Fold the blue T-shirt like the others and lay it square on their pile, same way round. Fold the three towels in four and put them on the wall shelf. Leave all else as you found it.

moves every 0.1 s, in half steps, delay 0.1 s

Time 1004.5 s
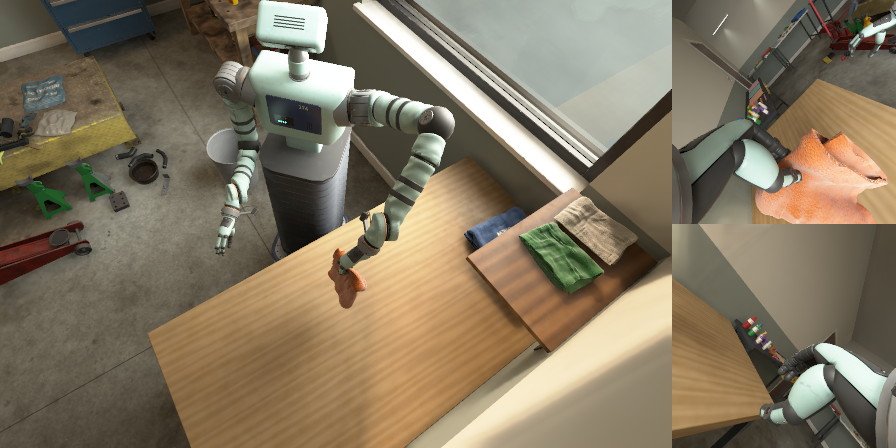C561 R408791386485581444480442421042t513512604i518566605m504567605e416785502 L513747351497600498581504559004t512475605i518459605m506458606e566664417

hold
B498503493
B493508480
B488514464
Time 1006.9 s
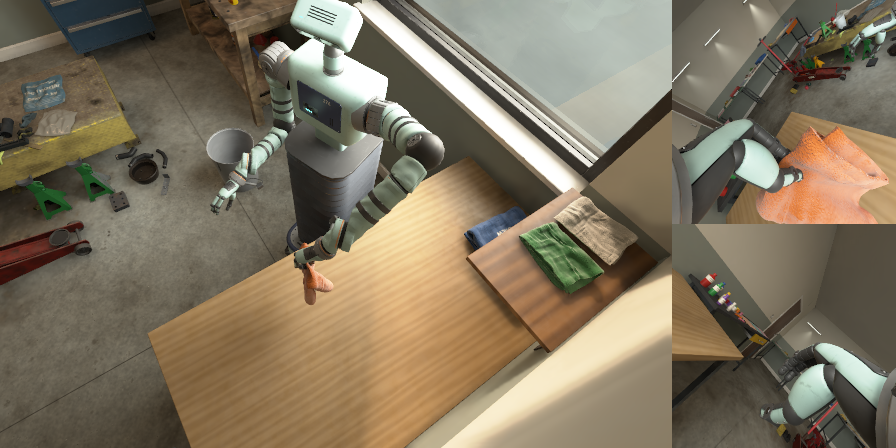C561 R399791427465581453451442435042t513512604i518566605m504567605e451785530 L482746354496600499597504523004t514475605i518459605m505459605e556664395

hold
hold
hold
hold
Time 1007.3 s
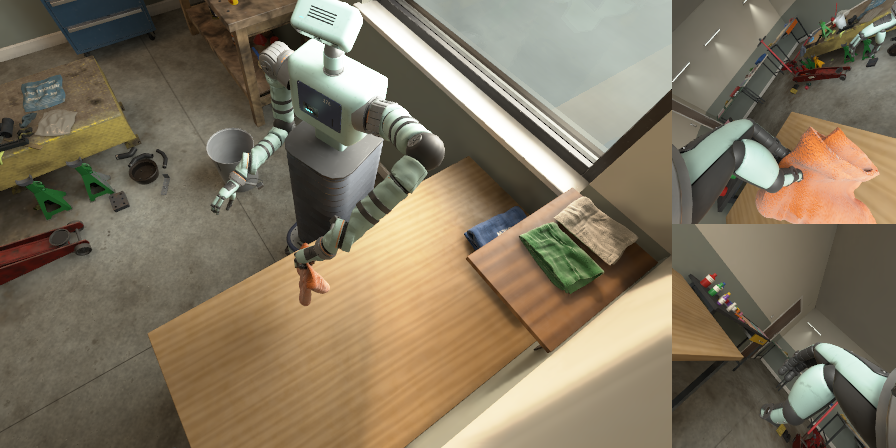C561 R399791427465581453451442435042t513512604i518566605m504567605e451785530 L483746354496600499597504523004t514475605i518459605m505459605e557664395

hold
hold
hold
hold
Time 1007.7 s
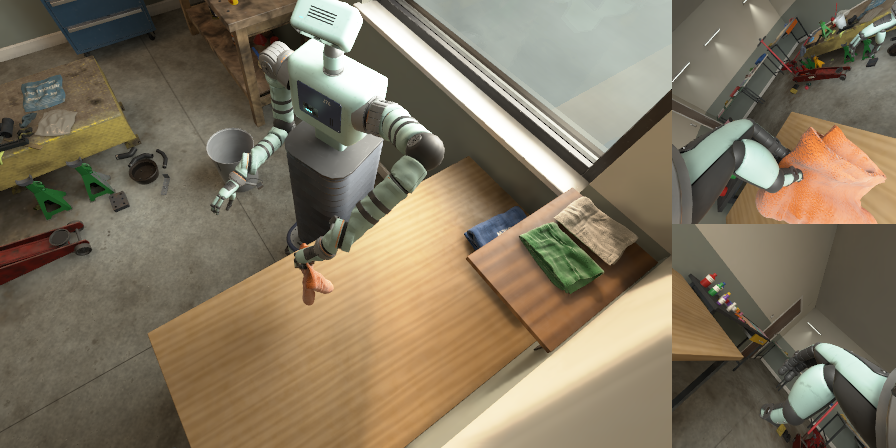C561 R399791427465581453451442435042t513512604i518566605m504567605e451785530 L483746354496600499597504523004t514475605i518459605m505459605e556664395

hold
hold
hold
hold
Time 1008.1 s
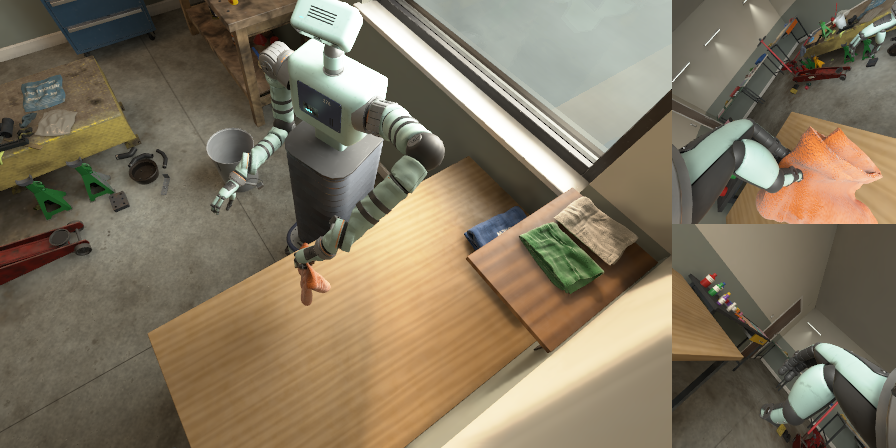C561 R399791427465581453451442435042t513512604i518566605m504567605e451785530 L483746354496600499597504523004t514475605i518459605m505459605e556664395

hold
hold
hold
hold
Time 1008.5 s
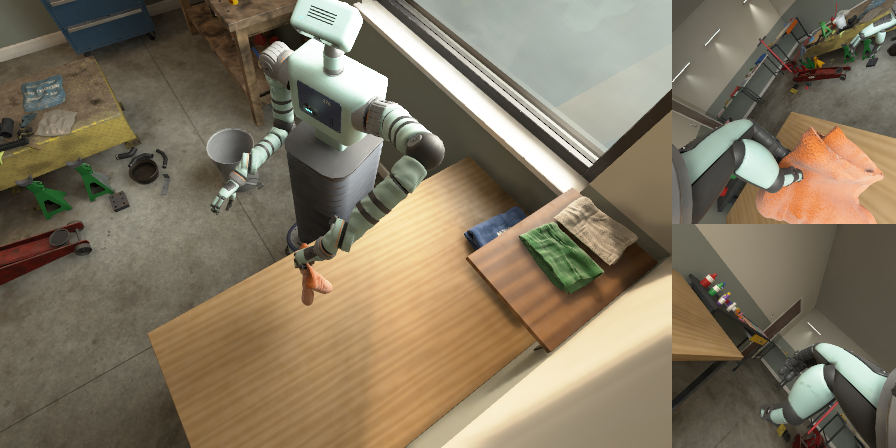C561 R399791427465581453451442435042t513512604i518566605m504567605e451785530 L483746354496600499597504523004t514475605i518459605m505459605e556664395

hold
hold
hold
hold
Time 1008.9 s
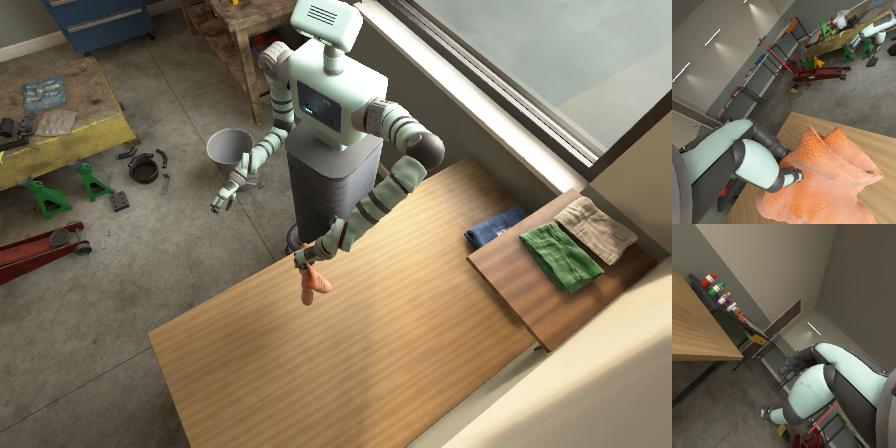C561 R399791427465581453451442435042t513512604i518566605m504567605e451785530 L483746354496600499597504523004t514475605i518459605m505459605e556664395

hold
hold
Le505508497
Le517520492
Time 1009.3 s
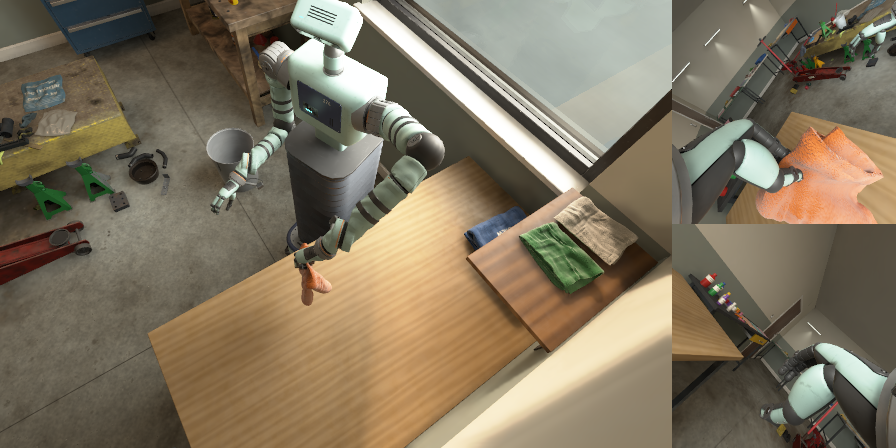C561 R399791427465581453451442435042t513512604i518566605m504567605e451785530 L483746354496600499597504523004t514475605i518459605m505459605e556664395

Le527530490
Le529534490
Le529538490
Le527540490
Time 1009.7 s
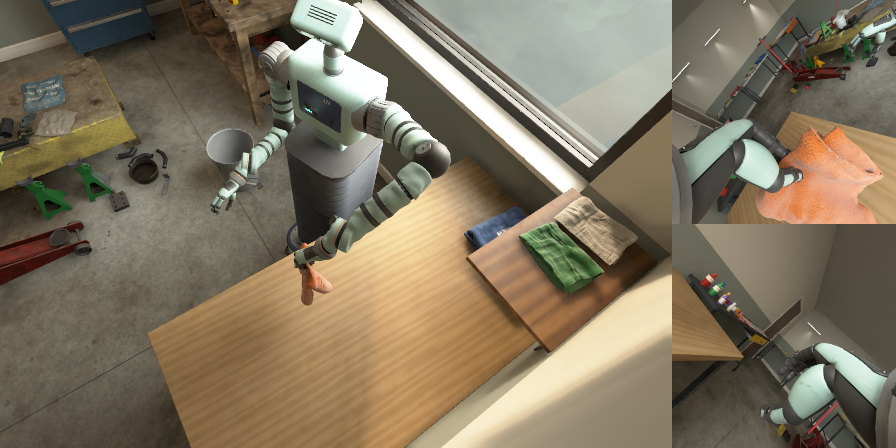C561 R399791427465581453451442435042t513512604i518566605m504567605e451785530 L483746354496600499597504523004t514475605i518459605m505459605e562670393

Le527544490
Le525546491
Le523548491
Le519546492
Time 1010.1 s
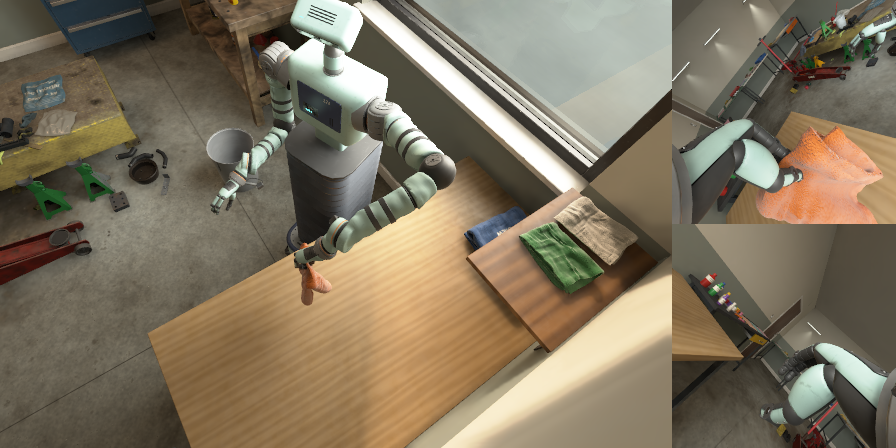C561 R399791427465581453451442435042t513512604i518566605m504567605e451785530 L483746354496600499597504523004t514475605i518459605m505459605e567679391

Le517544494
L499496504e515546495
Le511550494
Le509550494
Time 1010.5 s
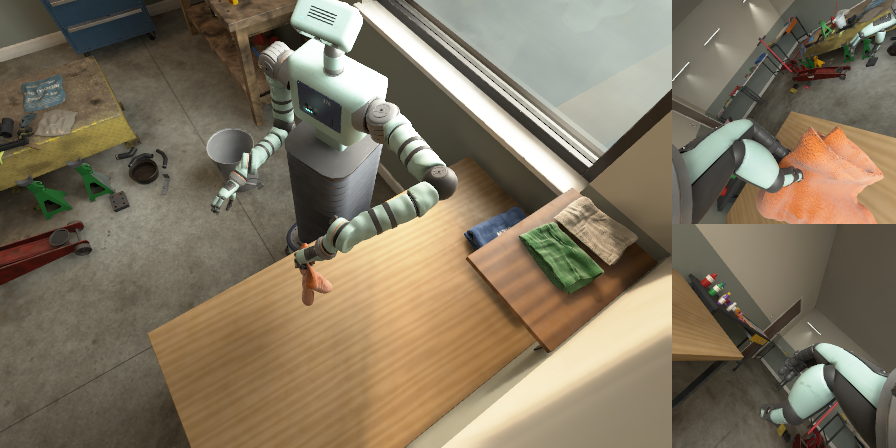C561 R399791427465581453451442435042t513512604i518566605m504567605e451785530 L483746354496600499597504523004t514475605i518459605m505459605e571689390

Le507552494
Le507554494
Re500502500 Le502560498
Le500562498
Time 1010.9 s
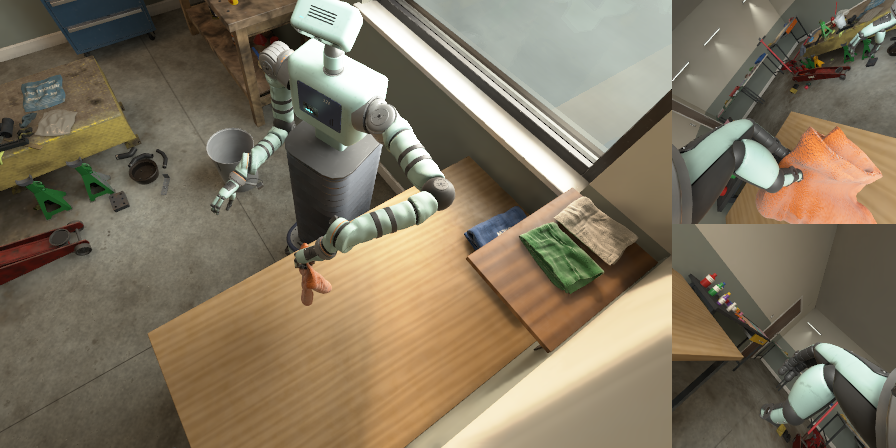C561 R399791427465581453451442435042t513512604i518566605m504567605e451784530 L483746354496600499597504523004t514475605i518459605m505459605e573700389

L501494504e496562499
L511488504496496509500e519540510
L526484505493490518500e546514523
L534478507492488520500e555498529
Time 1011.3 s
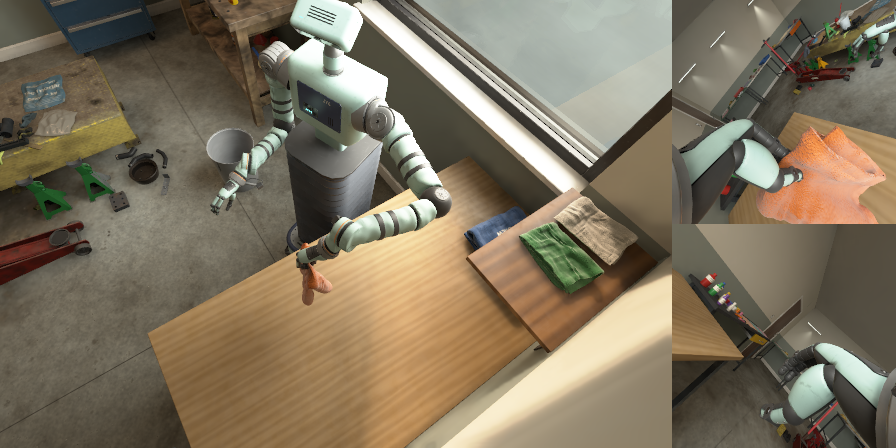C561 R399791427465581453451442435042t513512604i518566605m504567605e451785530 L484746354492600497596509526004t514475605i518459605m505459605e575712389

L534478507492488520500
L532478506492488520500
L530480506492488520500
L530482506492488520500
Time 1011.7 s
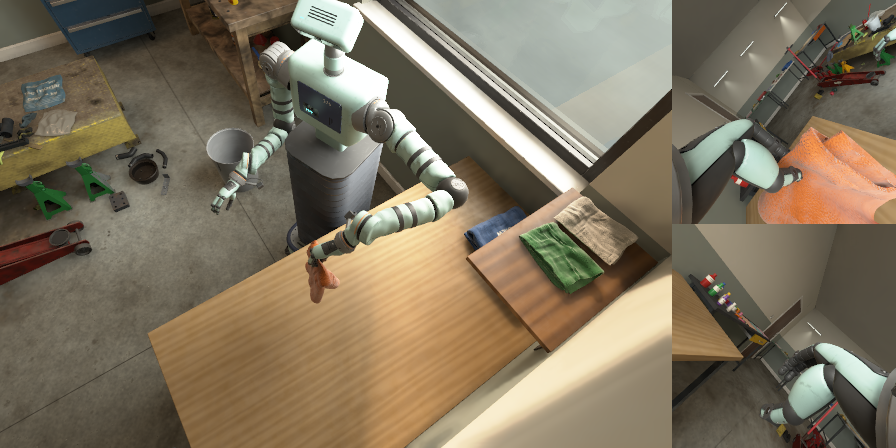C561 R399791427465581453451442435042t513512604i518566605m504567605e450785530 L492741354477597490591525534004t513474604i518458605m506458606e587710396

Re500498500 L528482508492490520500e542498536
L528480508492490520500e536552535
L532480508492488520500e528590537
L540484508493486516500t503471488e525592542
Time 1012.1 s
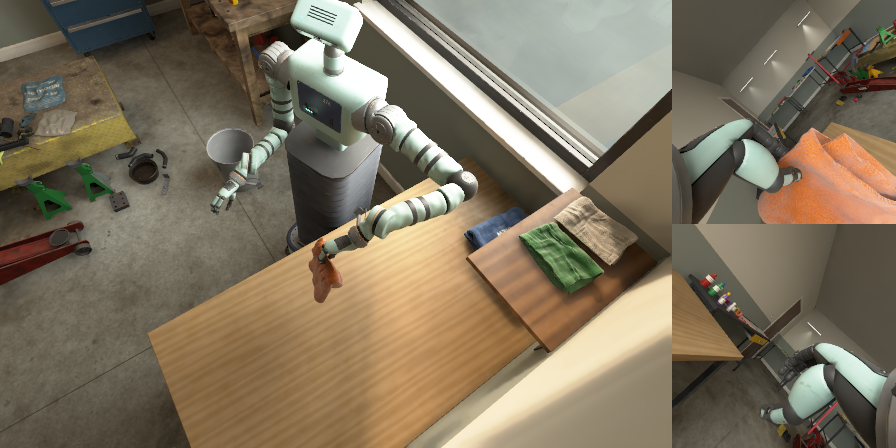C561 R399791427465581453451442435042t513512604i518566605m504567605e450785530 L498738355464591482583540539004t513474604i518458606m506458606e596713404

L548486513496484509500e520586545
L551488518499482504500e516576546
L553488522500480500500e513558544
L556488523500480500500e511550545
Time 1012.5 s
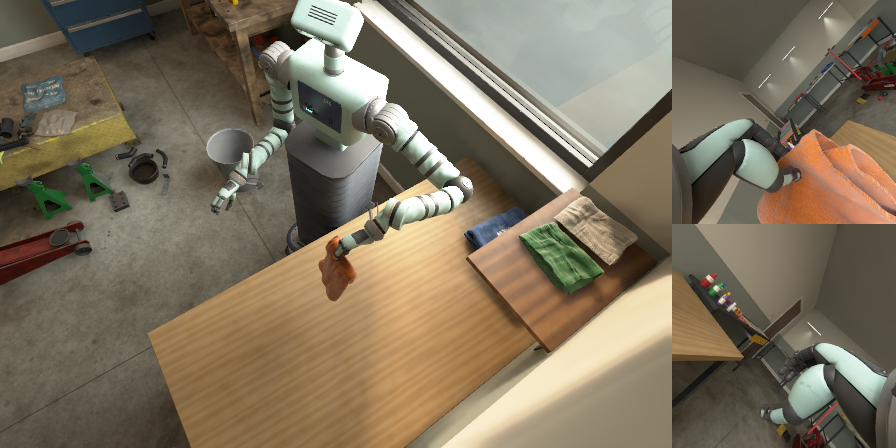C561 R399791427465581453451442435042t513512604i518566605m504567605e450785530 L509735357461588475574547548003t513473604i518457606m506457606e601731414

L556488523500482500500e511542545
L553488522500482498500e506538540
L553490522502480498500e499542537
L553490522502480498500e495544536
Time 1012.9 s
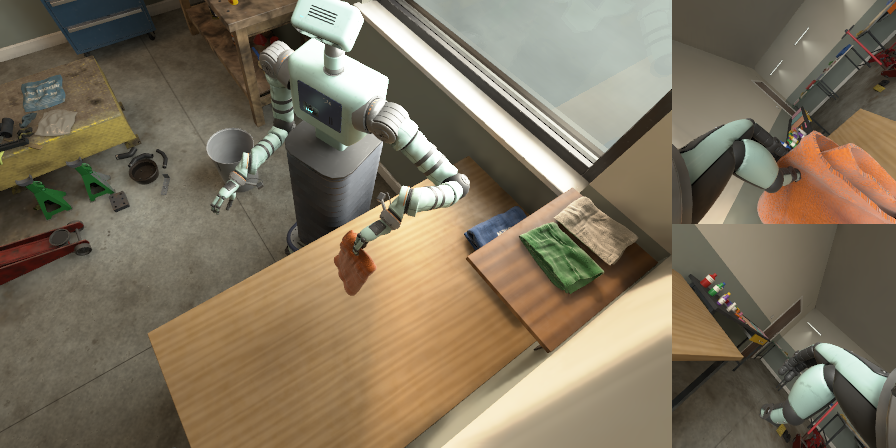C561 R399791427465581453451442435042t513512604i518566605m504567605e450784530 L522733361465588469566547559003t512473604i518457606m506457606e604741424

L553490522500482498500e490542533
L552488522500482500500e494534532
L552488522502482500500e505516534
L553488522502482498500
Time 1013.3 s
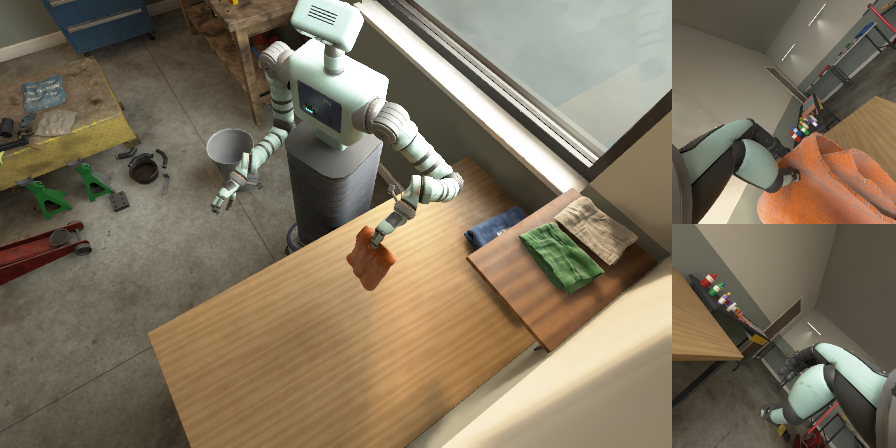C561 R399791427465581453451442435042t513512604i518566605m504567605e450785530 L535732365470589465557546568003t511473604i518458606m506457606e603750432

L553490522502480498500
L553490522500480500500
L553490520500482500500
L553490520502482500500
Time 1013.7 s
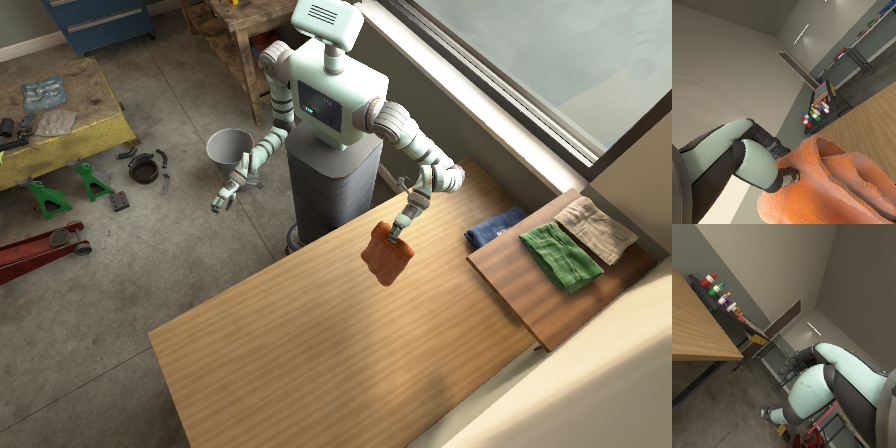C561 R399791427465581453451442435042t513512604i518566605m504567605e450784530 L548730369476589461546546576003t510473604i518458606m506457606e606751441

L555488519502480498500
L555488519502480498500
L553490520500480500500
L553490522500480500500
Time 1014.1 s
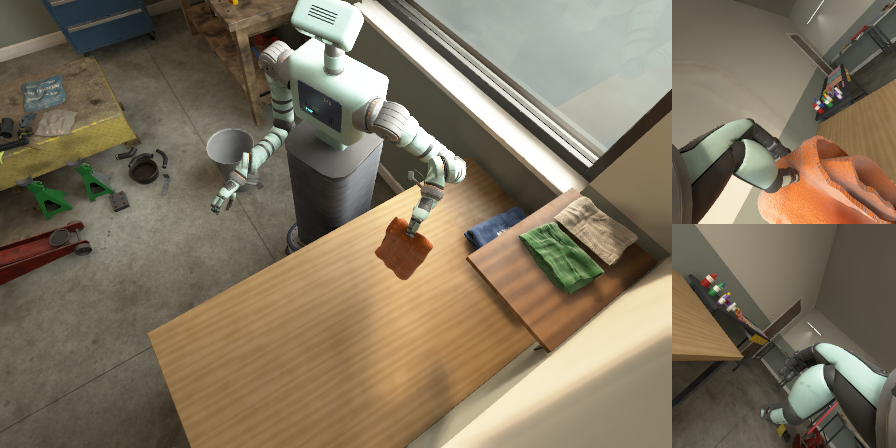C561 R399791427465581453451442435042t513512604i518566605m504567605e450784530 L560728373482590459535544583003t510473604i518458605m506457607e609751449

L552492522502482498500
L547494521502482498500
L545496521502484500500e508494539
L545498521502484500500
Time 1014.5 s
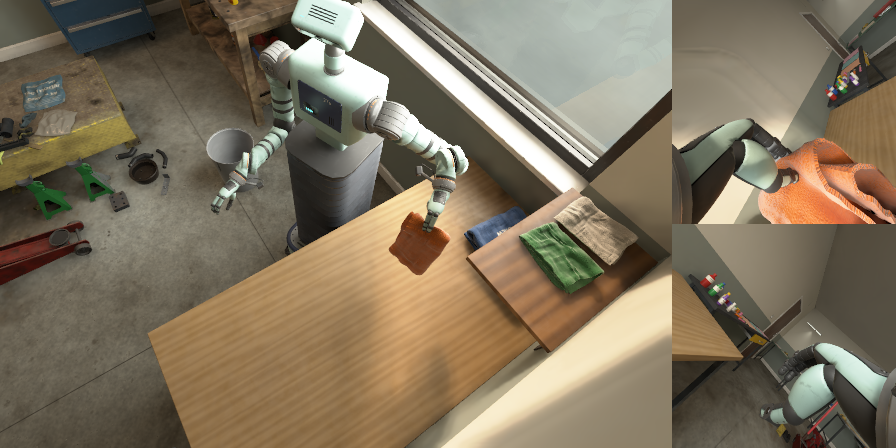C561 R399791427465581453451442435042t513512604i518566605m504567605e450784530 L572727377489590458523544587003t509473604i518459605m506457607e610751457

L545498521502484500500t507471488
L545496521502484500500
L545496519502484500500
L545498519502484500500
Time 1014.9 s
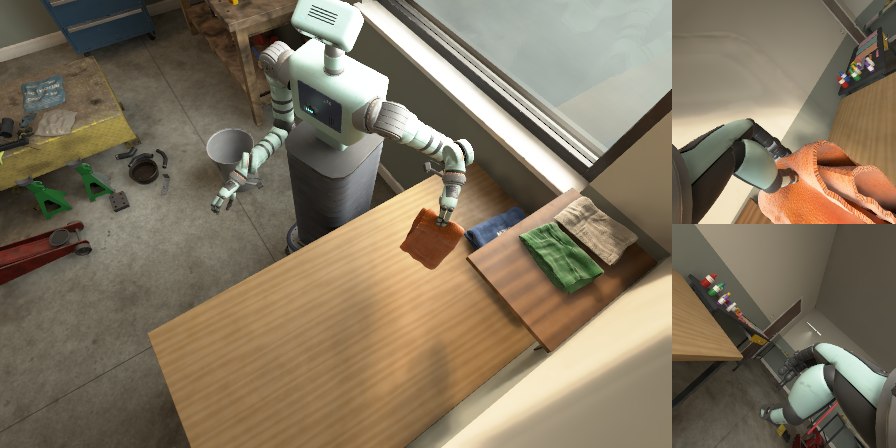C561 R399791427465581453451442435042t513512604i518566605m504567605e450785530 L583727381493591458512542590003t508473604i518459605m506457607e611750466

L545498521502484500500i497519490
L543498522502482500500
L543498522502482500500
L545498521502484500500m499513493
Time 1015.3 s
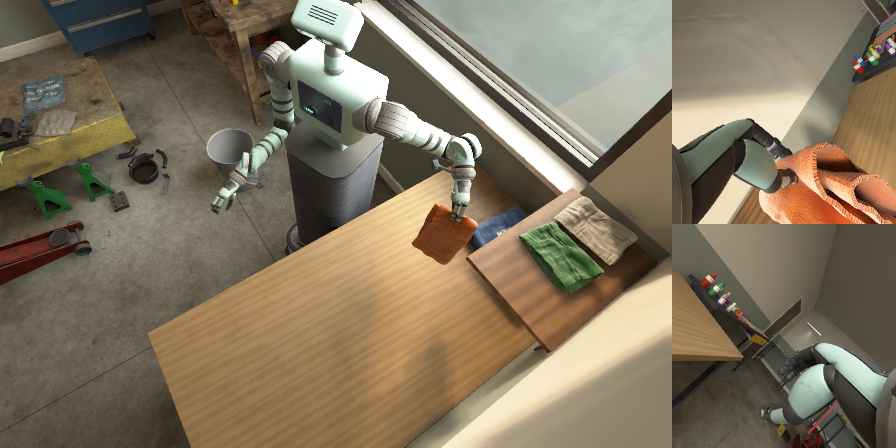C561 R399791427465581453451442435042t513512604i518566605m504567605e450785530 L594728386499591459501541591003t508474604i518460605m506457607e610750472

L545496519504484499500
L545496519504484499500
L543498522502484498500t509470488i497519490
L543496522502484498500m503513494e490510510
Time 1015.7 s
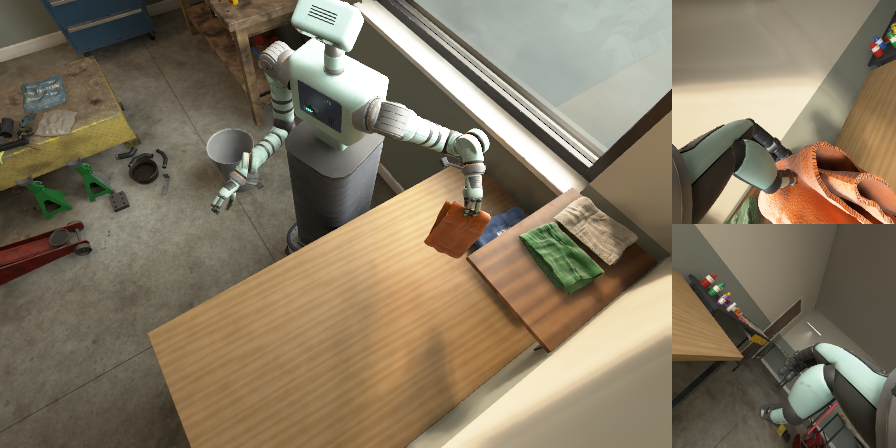C561 R399791427465581453451442435042t513512604i518566605m504567605e450785530 L605728390503592461490539591002t506474604i518461605m501458606e610749478

L543496520502484500500i497518490
L545498519502484500500t510468487m503513493
L543498520502484500500
L525496513502490500500
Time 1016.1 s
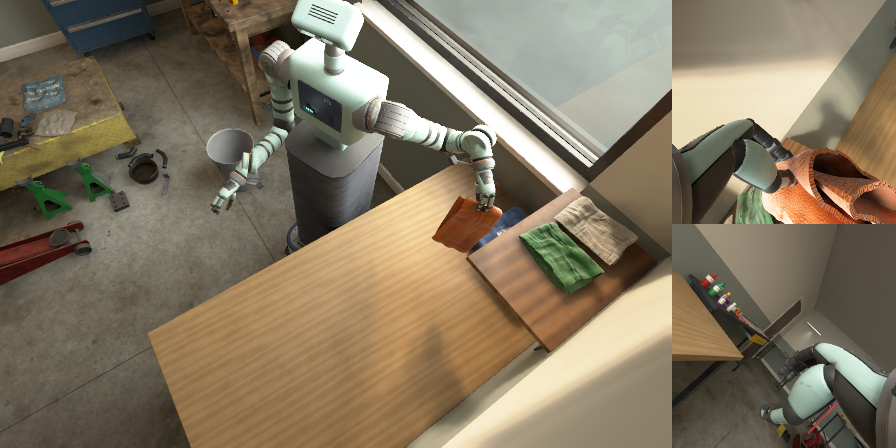C561 R399791427465581453451442435042t513512604i518566605m504567605e450784530 L616728395508593463479538590002t506474604i518462604m503458607e608750481

hold
hold
hold
hold
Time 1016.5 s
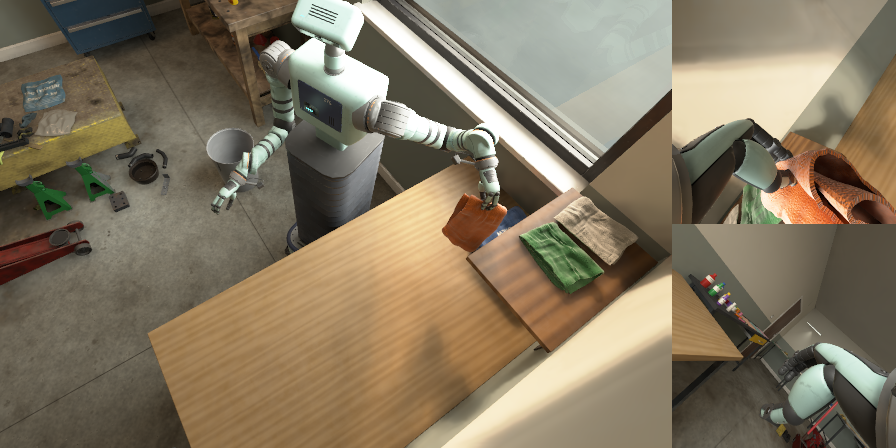C561 R399791427465581453451442435042t513512604i518566605m504567605e450784530 L618728396509593464476537590002t506474604i518462604m503458607e608749482

hold
hold
hold
hold
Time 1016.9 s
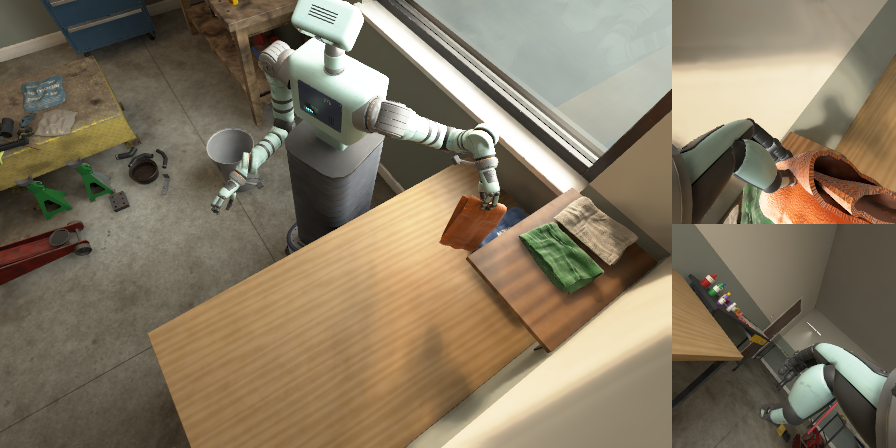C561 R399791427465581453451442435042t513512604i518566605m504567605e450784530 L618728396509593464476537590002t506474604i518462604m503458607e608749482

L496494499
hold
hold
hold
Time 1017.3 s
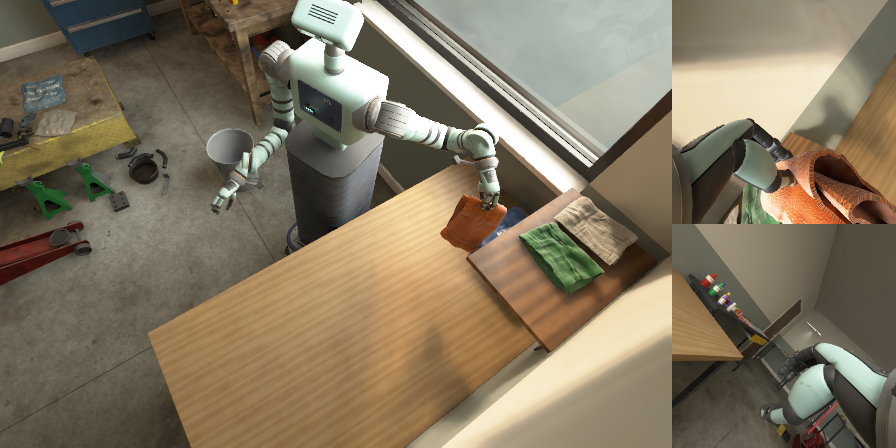C561 R399791427465581453451442435042t513512604i518566605m504567605e450784530 L618728395509593464476537590002t506474604i518462604m503458607e608749482

L496496501
hold
hold
hold
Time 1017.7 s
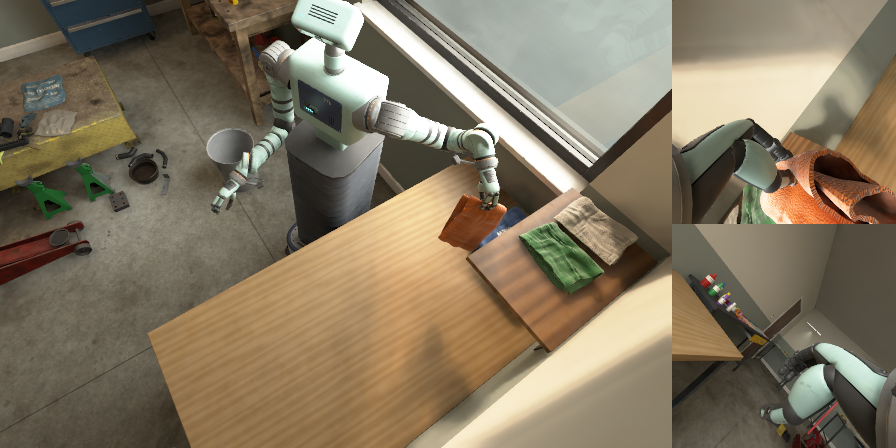C561 R399791427465581453451442435042t513512604i518566605m504567605e450784530 L618728395509593464476537590002t506474604i518462604m503458607e608749482

hold
hold
hold
hold
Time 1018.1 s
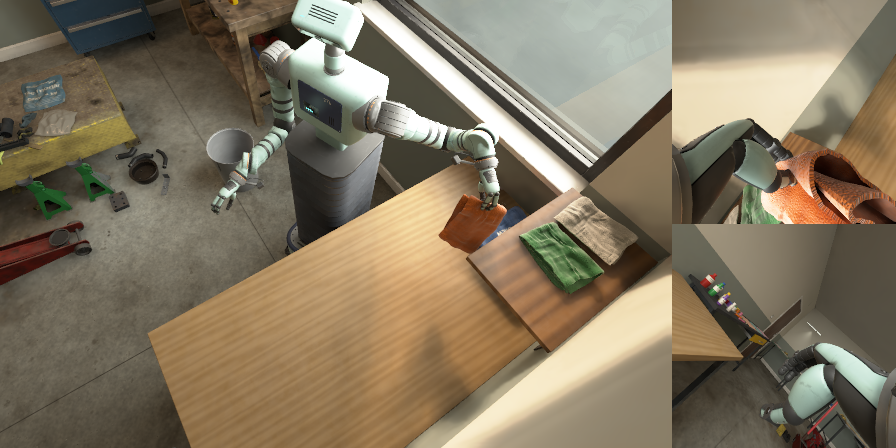C561 R399791427465581453451442435042t513512604i518566605m504567605e450784530 L618728395509593464476537590002t506474604i518462604m503458607e608749482

hold
hold
hold
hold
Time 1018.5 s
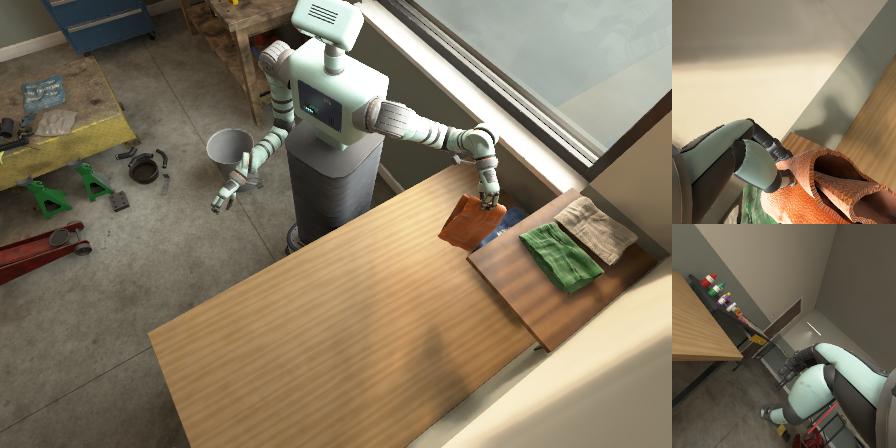C561 R399791427465581453451442435042t513512604i518566605m504567605e450784530 L618728395509593464476537590002t506474604i518462604m503458607e608749482

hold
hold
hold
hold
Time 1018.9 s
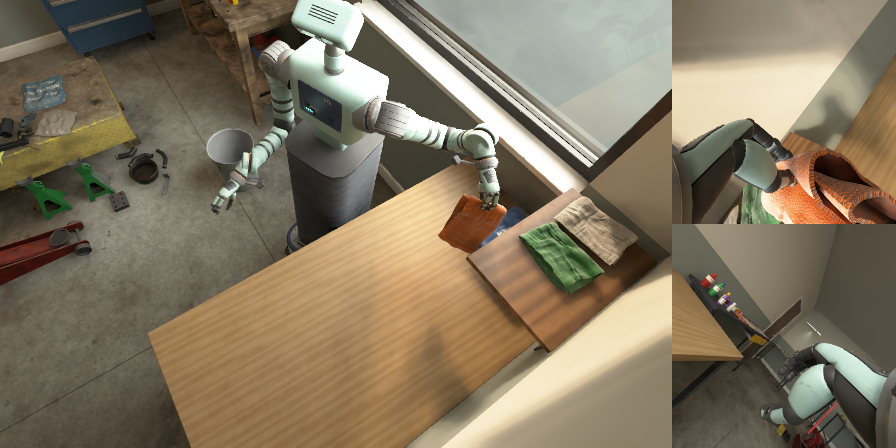C561 R399791427465581453451442435042t513512604i518566605m504567605e450784530 L618728395509593464476537590002t506474604i518462604m503458607e608749482

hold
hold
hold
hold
